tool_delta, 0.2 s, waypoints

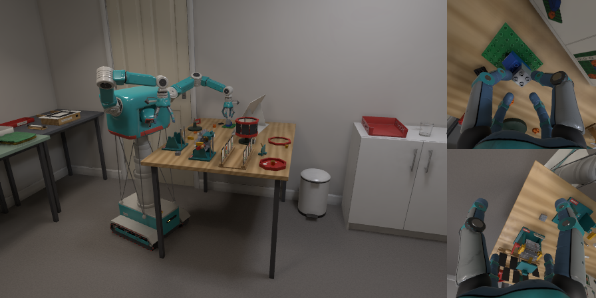R -348 441 1722, -1 100 0, 53 0 85, 126, tips 0 -73 123, 72 0 123, 0 72 123, -72 0 123. L 38 617 2500, 1 100 1, 91 0 -41, 45, tips 0 29 123, 29 0 123, 0 -29 123, -29 0 123. Base. Camera 714, 0 34 94, 100 0 0

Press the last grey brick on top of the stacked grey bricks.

R500500500t500500500i500500500m500500500r500500500 L500500499500500500501t500500500i500500500m500500500r500500500 B500500500
